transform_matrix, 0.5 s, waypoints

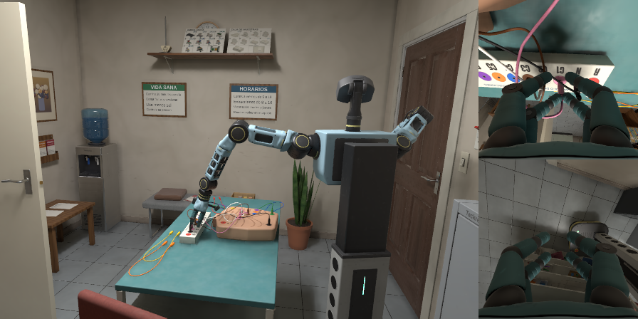R 373 -321 191, -2 -10 -99, -100 0 2, 24, tips 18 -20 131, 19 20 131, -19 20 131, -19 -20 131. L 240 695 79, 14 28 -95, -97 25 -7, 18, tips 19 17 131, 19 -17 131, -19 -1 128, -19 15 131. Base. Camera -1242 672 693, 97 -12 -19, -12 -99 2
right matrix: -0.002 -1.000 -0.018 0.373 -0.995 0.004 -0.100 -0.321 0.100 0.018 -0.995 0.191; gripper: 0.024; thumb: 0.018 -0.020 0.131; index: 0.019 0.020 0.131; middle: -0.019 0.020 0.131; ring: -0.019 -0.020 0.131
left matrix: -0.218 -0.966 0.136 0.240 -0.929 0.248 0.276 0.695 -0.300 -0.066 -0.952 0.079; gripper: 0.018; thumb: 0.019 0.017 0.131; index: 0.019 -0.017 0.131; middle: -0.019 -0.001 0.128; ring: -0.019 0.015 0.131
base: 0.000 0.000 0.000

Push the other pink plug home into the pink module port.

right matrix: -0.002 -1.000 -0.018 0.372 -0.995 0.004 -0.100 -0.322 0.100 0.018 -0.995 0.191; gripper: 0.023
left matrix: -0.216 -0.967 0.136 0.238 -0.929 0.246 0.275 0.696 -0.300 -0.067 -0.952 0.067; middle: -0.019 0.004 0.124; ring: -0.019 0.007 0.129
